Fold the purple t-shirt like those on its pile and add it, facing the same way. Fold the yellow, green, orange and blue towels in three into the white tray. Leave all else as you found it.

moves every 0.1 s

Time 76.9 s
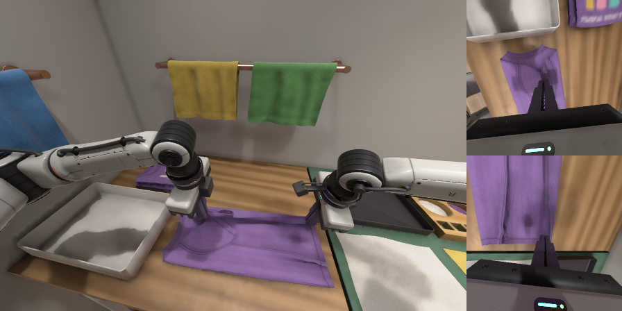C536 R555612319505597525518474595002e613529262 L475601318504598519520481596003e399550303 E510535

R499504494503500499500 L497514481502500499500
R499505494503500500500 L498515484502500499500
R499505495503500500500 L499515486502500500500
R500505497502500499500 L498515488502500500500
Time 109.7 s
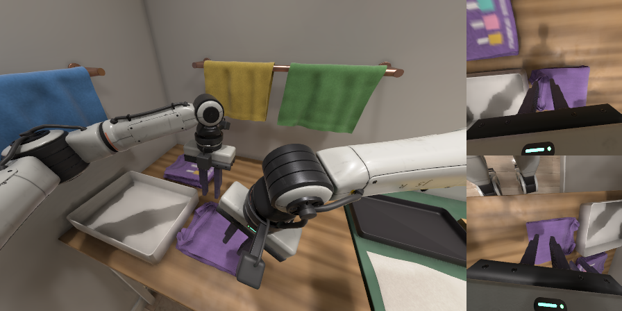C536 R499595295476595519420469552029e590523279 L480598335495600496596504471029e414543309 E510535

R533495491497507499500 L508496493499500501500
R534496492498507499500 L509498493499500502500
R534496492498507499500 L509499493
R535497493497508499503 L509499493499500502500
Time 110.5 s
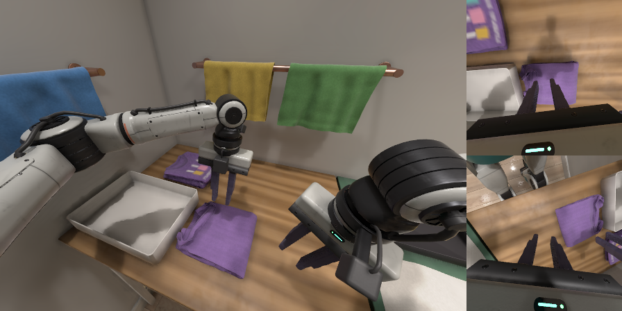C536 R530592289482597518437474573034e615523258 L488597328488599493595509471033e425537311 E510535

R536499499497510498500 L511500490499500503500
R536499500497510498500 L512500489499500502500e514493501
R536498502498510499500 L513501489499500502500e514488500
R536498502498510499500 L513501489499500503500
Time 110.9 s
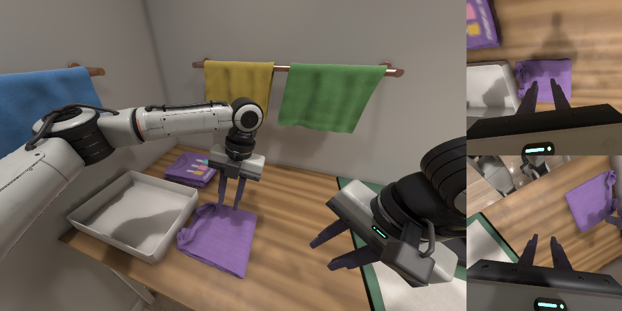C536 R546591288485598517449478583034e624526245 L494597323484598491595513471033e431533312 E510535

R535499503498509499503 L513501489498499503503
R534500504498509498500 L512502489498499503500
R534500504498509498504 L512502489499500503504
R533499505498509499500 L513502489499500502500
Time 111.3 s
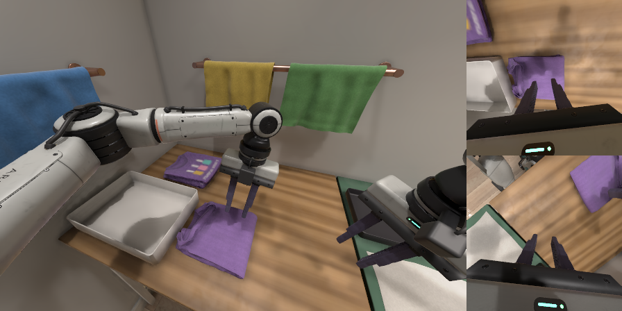C536 R561591290489598515461481590038e628530234 L499598318479597489594517471037e439533312 E510535

R532499505498508499500 L513503489499500502500e515494498
R531499506498508499500 L512503489499500502500
R530499506498508499500e503502488 L512502489499500502500
R528500506498508499500e502501491 L512503489499500502500
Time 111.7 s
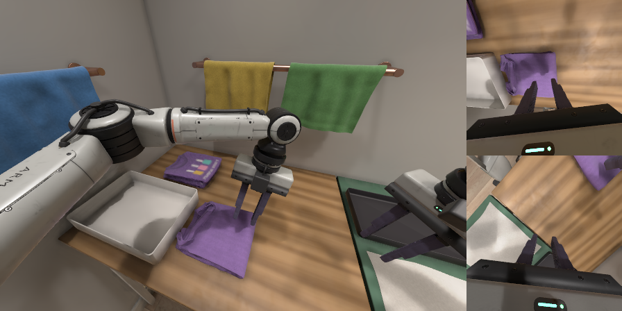C536 R575591292491599513472485595038e630532227 L505599313476596488594519471037e446532311 E510535

R527500506499507498503e502500491 L511504490499500502503
R526501506499507498500 L511504490499500502500
R524499505499506499500 L510503491500499502500
R514500503 L506501494
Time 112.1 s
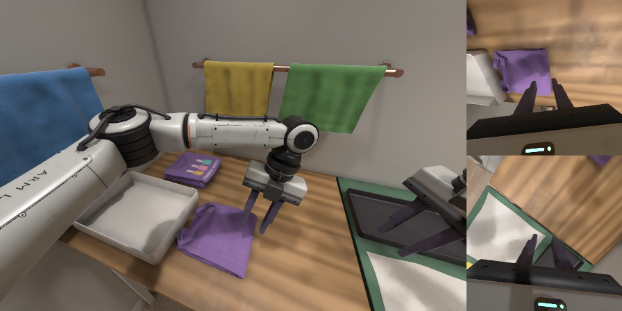C536 R587591294494599512482487598038e631533223 L510600309473595487593522472040e453533310 E510535

R504500501500501500500 L502500498
hold
hold
hold
hold
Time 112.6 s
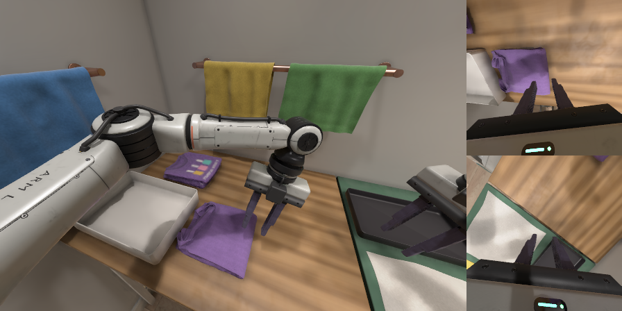C536 R588591295494599512483487598041e631533223 L510600308473595487593523472040e454533310 E510535

R491500502500502501503 L496500501500496499503
R483500503499504503504 L492500502501492498505
R479501504499504504500 L490500503502490498500
R479501504499504504507 L490500503502489498507
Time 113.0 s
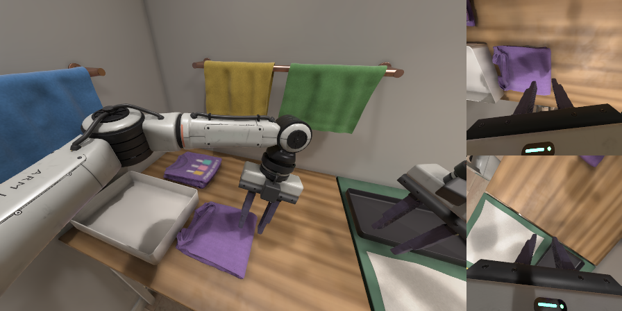C536 R582591296491599511488488599045e630532227 L507600309477596486596521482045e449533311 E510535

R478501503499504505500 L490500503502489498500
R476501503499505505503 L490500503502489498504
R476502504499505505500 L490500503502488498500
R475503504500505505504 L489500504502487498503
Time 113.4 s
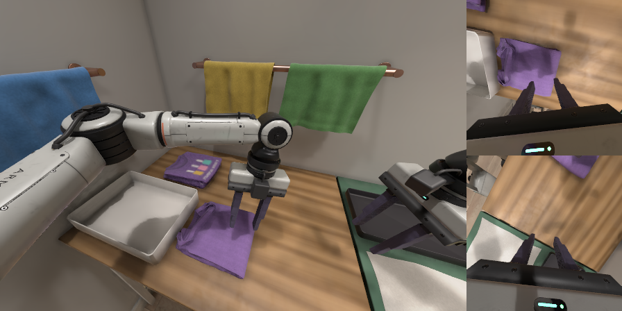C536 R572592298485598511496489599051e629531232 L503600310482597485598518500051e440533312 E510535

R474503504500505506500 L489500504502487498500
R473503504499506506503e495496513 L489500503502487498503e480496499
R472504505499506506500 L489500503502486497500
R472504505499506506504 L489500503503486497504
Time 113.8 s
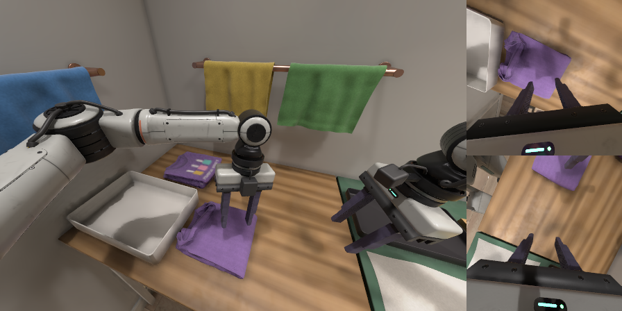C536 R560593300478597511506490599058e627530238 L498600312490598486597513521057e430532312 E510535

R471504505499506506500 L489500503503486498500
R471505505499506506503 L490500504502485498503
R471505505499506506500 L490500504502485497500
R471505505500506506504 L490500503503485497504
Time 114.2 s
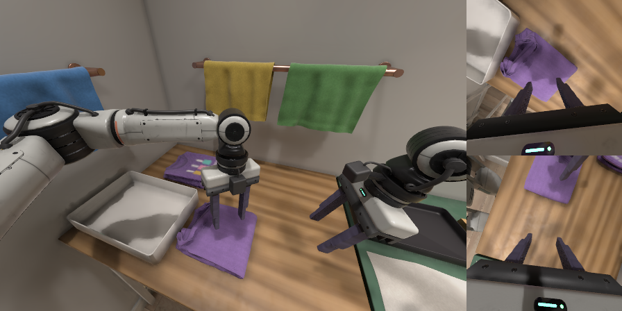C536 R546595302470595512516493598065e624531246 L493600313497599488590508544064e421532310 E510535

R471506505500506507500e493500513 L490500503503485498500
R471506505499506507500 L491500503502486498500
R471505505499505505500 L491500503502486498500
R470506505499504504500 L491501503502485498503
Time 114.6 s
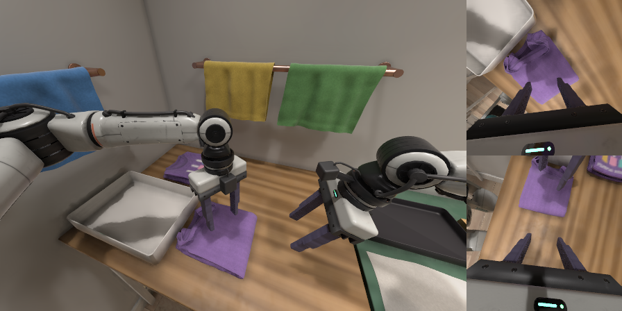C536 R533598304463592513526496597069e620531253 L489600315503600492578503563068e413532308 E510535

R469507505500503504500 L491501503501485498500e487498495
R468508505500502503500 L491503503499485499500e487498495
R469508504500502502500 L492504503499486499500
R469509505500502502500 L493505503500486499500
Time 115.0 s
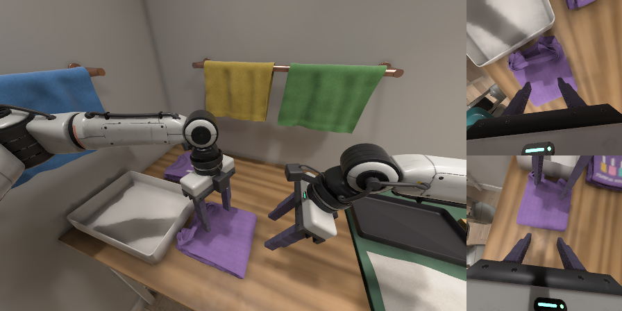C536 R521601306460591514529498596069e613532263 L486601316506600494563501578071e407532306 E510535

R472510505500502503500 L493506502500486499500
R475511504500502503500 L494507502500487499503
R478511504500502502500e485502514 L495507502500488500500
R482512504500502502500 L496508501500489500500
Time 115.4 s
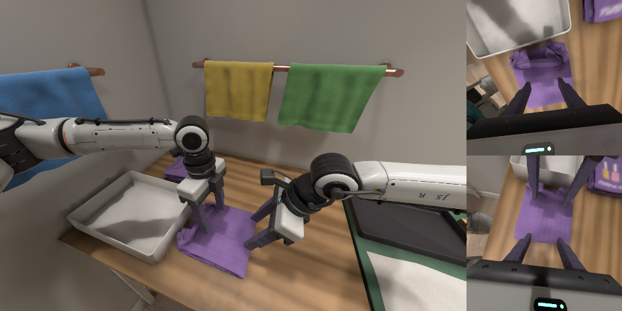C536 R508606309458589515533500595069e605534271 L483604317509600495543500590071e403534305 E510535

R486514504 L497512501500491499500
R489517503501501501500 L498515501500494499500
R492521503 L498521501
R495522502 L498524500
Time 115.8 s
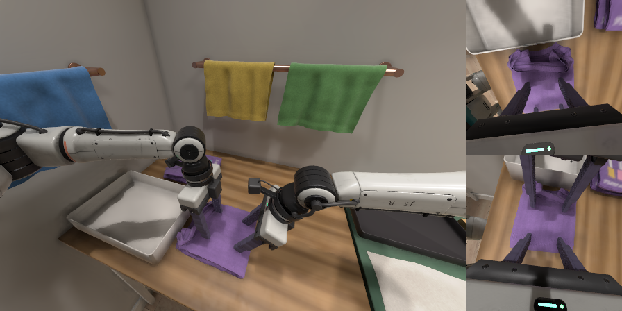C536 R502614310457589516534500594069e601538275 L481611318510599496534500594074e402537304 E510535

R497514501 L500516500
L500505500
hold
hold
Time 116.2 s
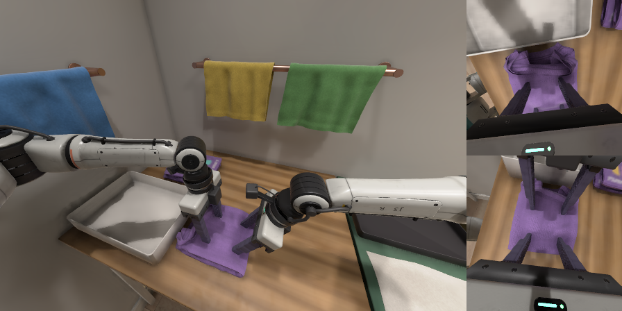C536 R502617310456588516534500594069e600540275 L481616318510599496535500594074e402539304 E510535

hold
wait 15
L498501501500500501500
L496501502
R502504499 L494500503500500501500e499495499
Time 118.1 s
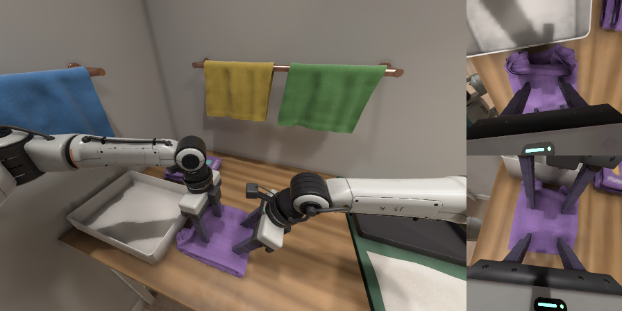C536 R502617310456588516534500594069e600540275 L481615318509600496535500594074e401539304 E510535

L494500503
L494500502501500501500
R502504499 L493501502501500502500
R503504499 L493501503
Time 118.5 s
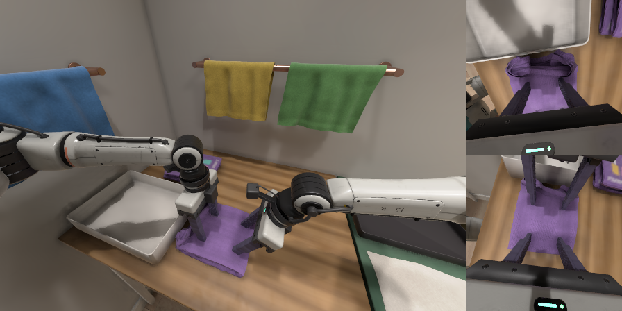C536 R502616310456588516534500594068e601540275 L478615319507600497534500594074e400538304 E510535

R504504499 L493501503500500502500
L493501503
R504504498 L493500503501500502500
R505504498 L492500503
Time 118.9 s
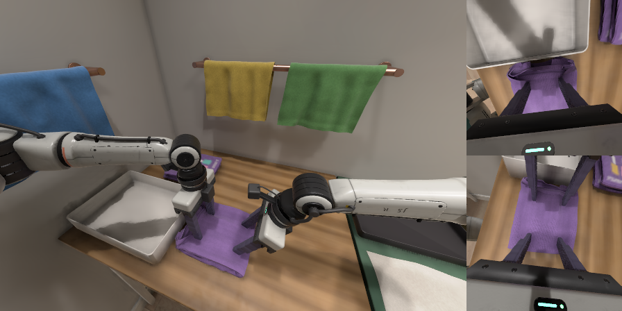C536 R502616310455588516534500594069e601540274 L475615320505600498534500594074e399537303 E510535

R505504498 L493501503501500502500
R505504498 L493501503
R505504498 L493500502500500502500
R505504498 L492500502501500502500
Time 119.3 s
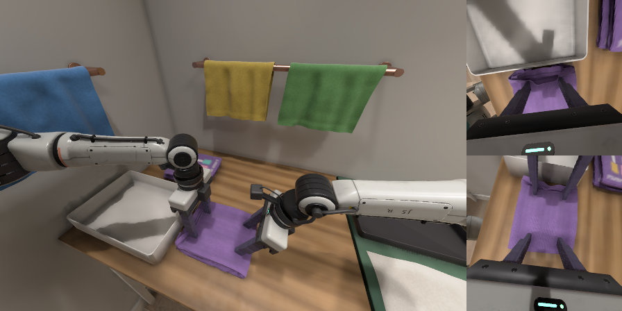C536 R503616310455588517534500594069e602540274 L471616321502600499534500594074e398537302 E510535

R506504498 L493501503501500502500
R506504498 L493501503501500502500
R506504498 L493501503501500502500
R506503498 L493501503500500502500
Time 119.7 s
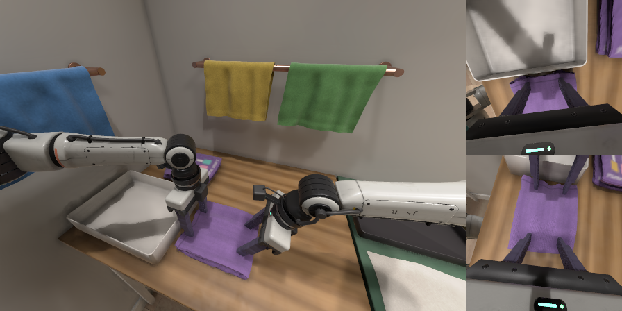C536 R505616309455588516534500594069e604540273 L468616323500600500534500594074e397537302 E510535

R506504498 L494501502500500502500
R505504498 L494501502501500502500
R506503498 L494501502501500502500
R506503498 L495502502500500502500
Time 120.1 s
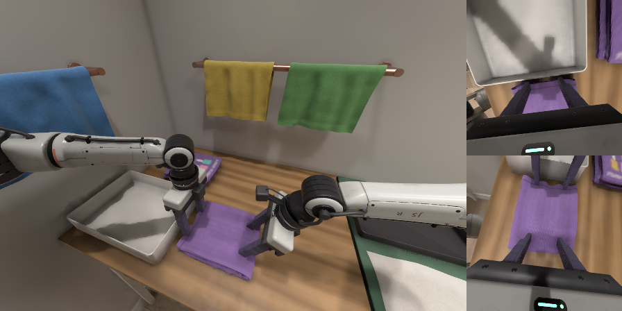C536 R506616309455588516534500594069e605540272 L465616324497600501534500594074e396537301 E510535

R505504498 L496501502
L498501501500500501500
hold
hold
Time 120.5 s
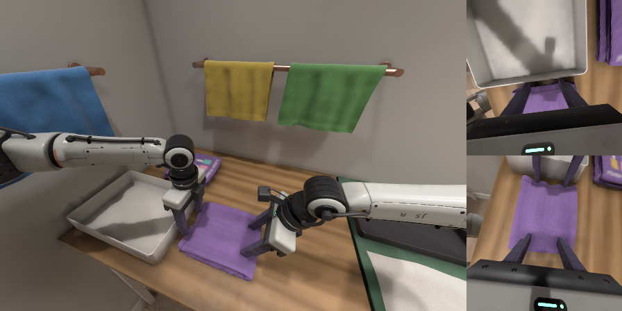C536 R507616309455588517534500594069e605540271 L464617324495600501534501594074e397537302 E510535

hold
hold
R506492497 L501487500500502500497
R509481496 L502475500500505500504
R510476496 L503473499500506500500e500487499
